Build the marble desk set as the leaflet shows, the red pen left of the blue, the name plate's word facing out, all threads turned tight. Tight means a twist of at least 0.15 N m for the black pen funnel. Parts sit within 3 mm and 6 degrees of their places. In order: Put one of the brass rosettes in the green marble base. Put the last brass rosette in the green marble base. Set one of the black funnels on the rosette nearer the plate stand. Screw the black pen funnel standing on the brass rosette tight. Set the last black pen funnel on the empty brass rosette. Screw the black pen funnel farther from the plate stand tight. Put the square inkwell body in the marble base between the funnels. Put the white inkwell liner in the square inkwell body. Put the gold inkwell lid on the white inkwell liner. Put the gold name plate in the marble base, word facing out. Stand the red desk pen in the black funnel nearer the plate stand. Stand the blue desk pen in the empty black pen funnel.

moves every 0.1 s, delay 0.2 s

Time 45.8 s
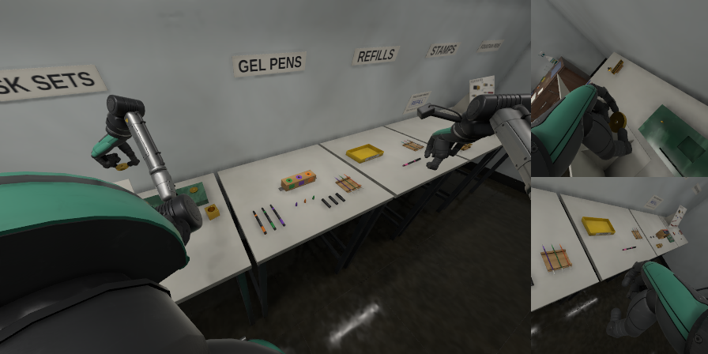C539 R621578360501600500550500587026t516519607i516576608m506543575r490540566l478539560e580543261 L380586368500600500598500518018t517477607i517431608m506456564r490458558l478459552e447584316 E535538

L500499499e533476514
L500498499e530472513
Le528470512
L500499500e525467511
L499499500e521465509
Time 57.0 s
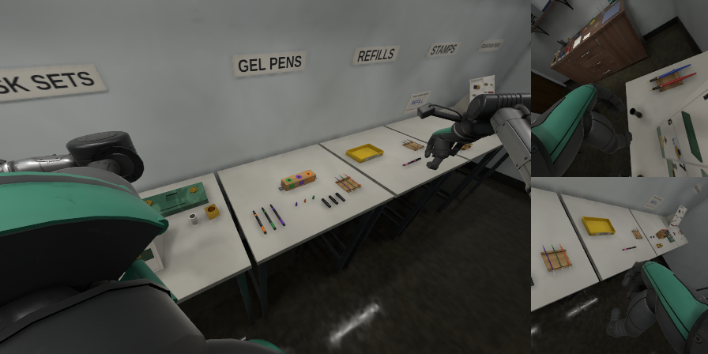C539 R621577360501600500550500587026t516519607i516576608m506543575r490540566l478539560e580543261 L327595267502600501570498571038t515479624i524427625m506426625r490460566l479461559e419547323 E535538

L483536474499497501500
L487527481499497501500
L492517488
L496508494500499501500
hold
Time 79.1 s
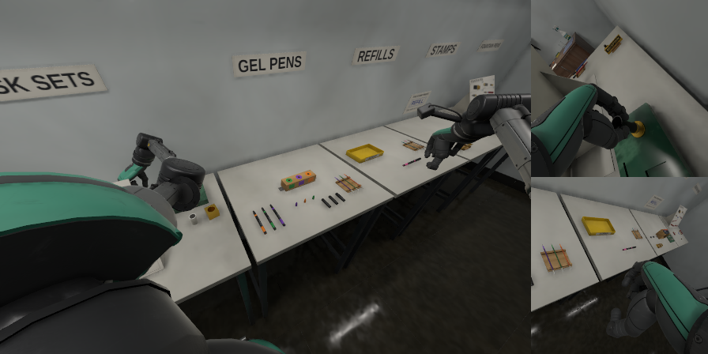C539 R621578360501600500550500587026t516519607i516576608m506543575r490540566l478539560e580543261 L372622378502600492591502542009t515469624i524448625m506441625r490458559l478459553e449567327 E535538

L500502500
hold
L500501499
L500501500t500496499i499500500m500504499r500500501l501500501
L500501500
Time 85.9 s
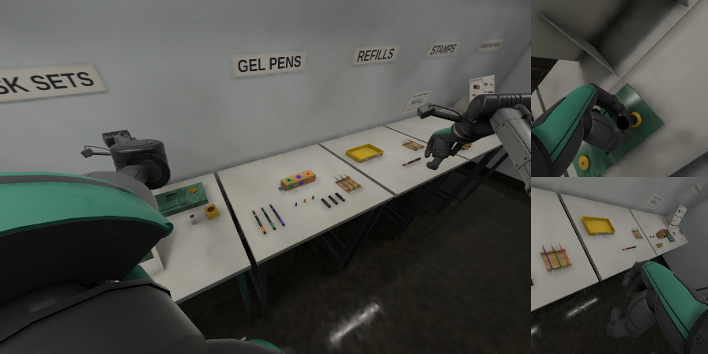C539 R621578360500600500550500587026t516519607i516576608m506543575r490540566l478539560e579543261 L373622376493594533478466592016t515475624i524442626m506445625r490460563l479461557e433554328 E535538

L491499502500548501500i499506498r500500497l500500498
L492499503500548501500r500499497l500500498
L493500504501547501500
L493500505501547501500t503490498r500499498l500499498
L494499505501547501500e511502501
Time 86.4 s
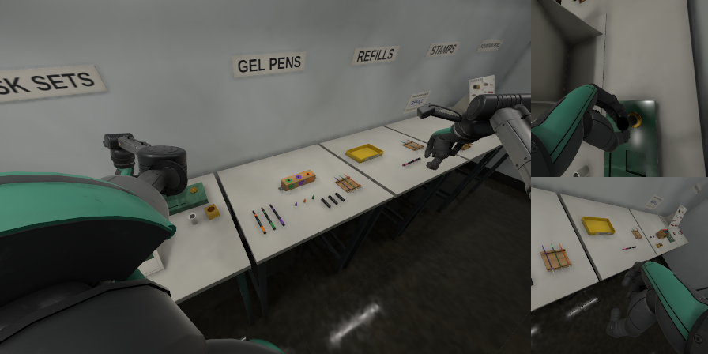C539 R621578360500600500550500587026t516519607i516576608m506543575r490540566l478539560e579543261 L372622376522594527556466575016t513475624i524443625m506445625r490460559l479460554e442559329 E535538

L496499505501544501500
L497499505501539501500t503488497m500505497r500499499l500499499
L498499505501530501500
L498499504501521500500t501491498i499504499m500503498
L499499503500512500500t500497500i500501500m500501500
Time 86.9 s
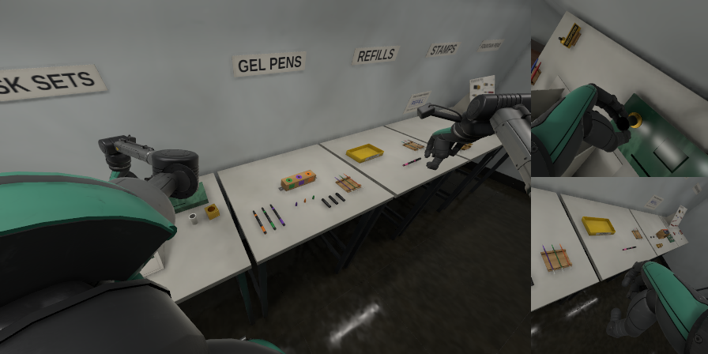C539 R621577360501600500550500587026t516519607i516576608m506543575r490540566l478539560e580543261 L371622376534594503593466510016t514476624i524443625m506446625r490459557l478459552e448561329 E535538

L499498502500505500500t500501500i500499500m500499500r500501501l500501501
Lt500501500i500499500m500498500
Lt500501500i500498500m500497500
Lt500502500i500497500m500497500
Lt500504500i500492500m500493501r500500501l501500501
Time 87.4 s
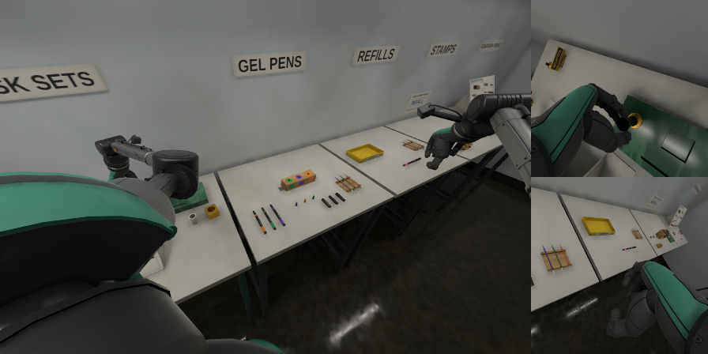C539 R621577360501600500550500587026t516519607i516576608m506543575r490540566l478539560e580543261 L371622377534594496593466490019t514478625i524442625m506446625r490459557l478459552e448561329 E535538

L500500500t501507499i500488500m500485500r500500502l500500503
Lt501503500r500499504l501501503
Lt501499500r500500504
Lt500496500r500500504l501502503
Lt500495500r500500502
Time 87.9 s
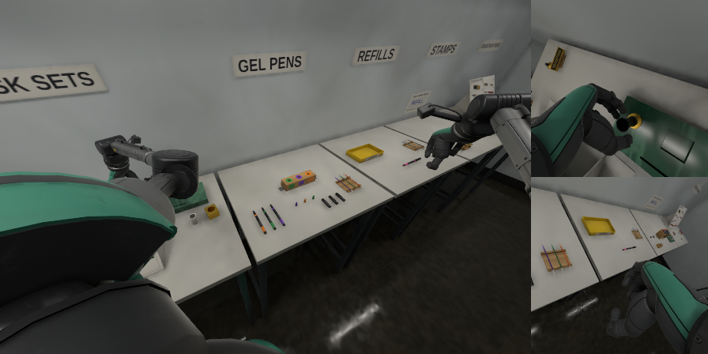C539 R621577360501600500550500587026t516519607i516576608m506543575r490540566l478539560e580543261 L371622377534594496593466490038t515484624i524431625m506432625r490459560l478460554e448561329 E535538

L500499500500498500500t500496500r500500502l500501502
L500499499500491500500r500500502l500500502
L501499499501482500500
L502500498500471500500
L503500498500461500500r500501501l500499501
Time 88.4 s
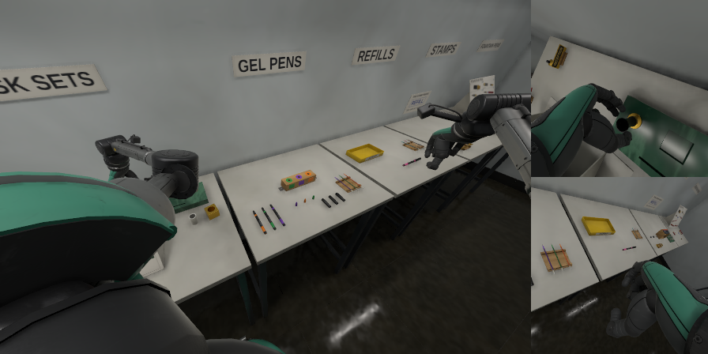C539 R621577360501600500550500587026t516519607i516576608m506543575r490540566l478539560e580543261 L371622377534594498594466496035t515479624i524429626m506429625r490459564l479462558e448561329 E535538

L502499497500454500500
L502499497500451500500e490492501
L502500497500449500500
L503500497500448500500
L503500497500448500500
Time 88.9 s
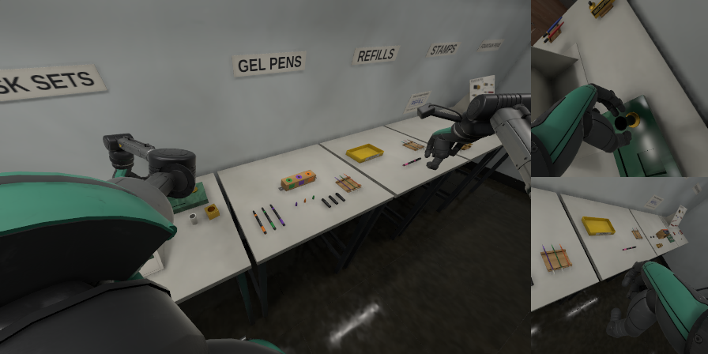C539 R621577360501600500550500587026t516519607i516576608m506543575r490540566l478539560e580543261 L372621377527594522573466560034t515478624i524429626m506429625r490460566l478461559e446560329 E535538

L503500498500449500500t500497500i500504500m500503500
L503499499500453500500t500495500i500505500m500505500
L503499500500459500500i500505500
L503500500501468500500t500496500i500506500m500505500
L502500500501478500500t500495500i500506500m500505500
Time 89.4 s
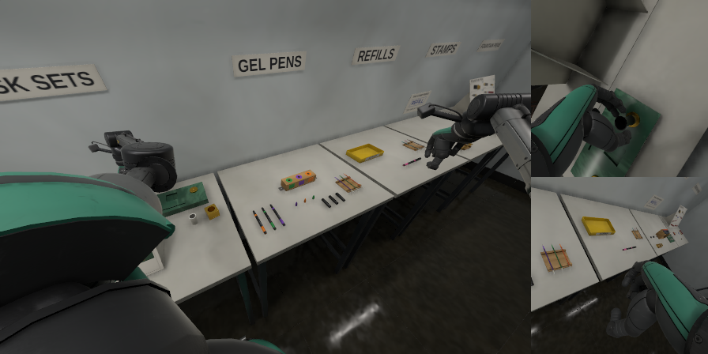C539 R621577360501600500550500587026t516519607i516576608m506543575r490540566l478539560e580543261 L373621376498594534494466594029t515476624i524432626m506431625r490460566l478461560e435555328 E535538

L500499500500489500500t501500500i500506500m500505500
Lt501501500i500506500m500505500
Li500506500m500505500
L500500499i500500499m500505500
Lt500497500i500503499m500501500
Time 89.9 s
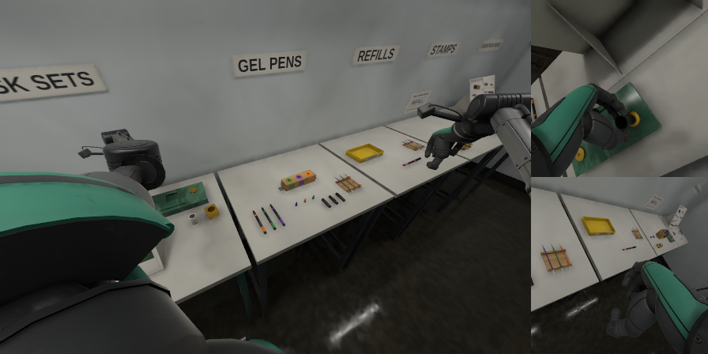C539 R621577360501600500550500587026t516519607i516576608m506543575r490540566l478539560e580543261 L373621377486594531462466586020t515474625i524440626m506439625r490460566l478461560e430554327 E535538

Lt501491499i499504499m500501499r500500499l501500499
Lt501487497i499507499m500503498r500500497l501500497
Lt501490497i499505498
L499500500500505500500r500500497e502497501
L498500500500513500500r500500497l500500498e506497501
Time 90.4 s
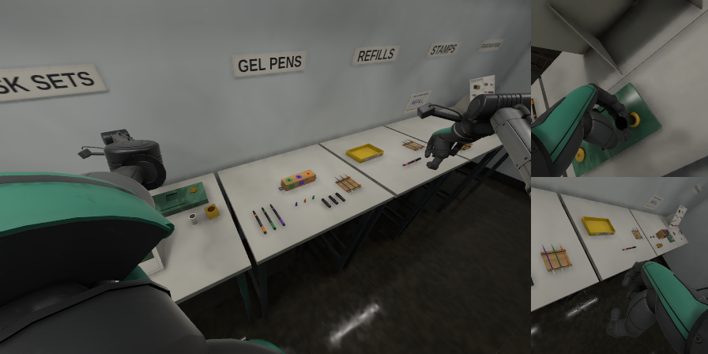C539 R621577360501600500550500587026t516519607i516576608m506543575r490540566l478539560e580543261 L373621376487594531462466586017t515473625i524442626m506440625r490460565l479461558e430554327 E535538

L497499500500524500500l500500498
L497499500500535500500t500490498i499506498m500505498r500500497l500499498
L496500501500543500500r500500497l501499498
L495499502500549500500t500490498i498507498l500499498
L495499502501552500500t501489497m500506497r500499498l500499498
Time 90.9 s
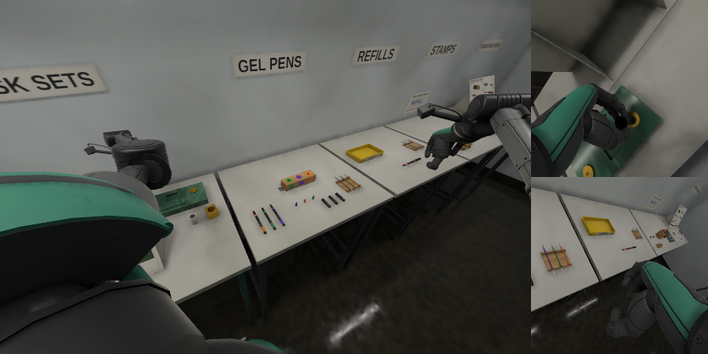C539 R621577360501600500550500587026t516519607i516576608m506543575r490540566l478539560e580543261 L373622376498594534494466594017t515472624i524442625m506440625r491460560l479460555e434554328 E535538

L496500503501552501500l500500498e523508503
L496499504500552501500r499499498l500499498
L497499505500552500500t502488497r499499499
L498499505500553500500
L498499505501553500500r500498499
